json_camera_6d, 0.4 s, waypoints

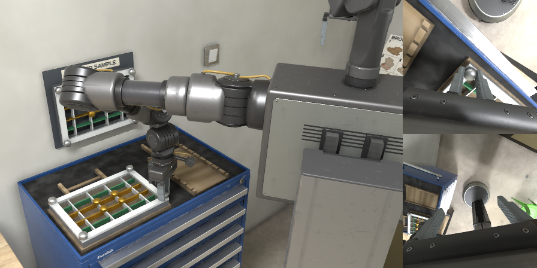R 427 -274 1237, -3 87 49, 96 15 -22, 110. L -118 190 1301, -3 87 49, -34 45 -83, 23. Base. Camera 850, 3 -87 -49
{"right": {"position": [0.427, -0.274, 1.237], "rotation": [0.264, -0.465, 0.845, 0.964, 0.151, -0.218], "gripper": 0.110}, "left": {"position": [-0.118, 0.190, 1.301], "rotation": [0.941, 0.186, -0.284, -0.338, 0.451, -0.826], "gripper": 0.023}, "base": [0.000, 0.000, 0.000]}

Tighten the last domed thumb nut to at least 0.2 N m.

{"right": {"position": [0.427, -0.274, 1.237], "rotation": [0.264, -0.465, 0.845, 0.964, 0.152, -0.218], "gripper": 0.110}, "left": {"position": [-0.118, 0.190, 1.301], "rotation": [0.887, 0.245, -0.391, -0.461, 0.423, -0.780], "gripper": 0.000}, "base": [0.000, 0.000, 0.000]}
